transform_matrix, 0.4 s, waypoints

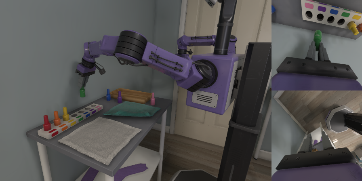R 371 -270 193, 1 0 -100, -98 18 -1, 34. L 619 427 163, 41 11 -91, -26 97 0, 14. Base. Camera -145 863 390, 62 -73 -29, -76 -65 2
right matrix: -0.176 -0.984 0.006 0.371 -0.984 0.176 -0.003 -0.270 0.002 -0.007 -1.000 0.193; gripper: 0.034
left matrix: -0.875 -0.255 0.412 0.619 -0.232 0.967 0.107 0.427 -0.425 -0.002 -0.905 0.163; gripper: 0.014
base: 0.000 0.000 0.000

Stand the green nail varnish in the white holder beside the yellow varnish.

right matrix: -0.176 -0.984 0.007 0.371 -0.984 0.176 -0.004 -0.270 0.002 -0.007 -1.000 0.193
left matrix: -0.876 -0.257 0.408 0.571 -0.232 0.966 0.110 0.507 -0.422 0.001 -0.906 0.138; gripper: 0.000
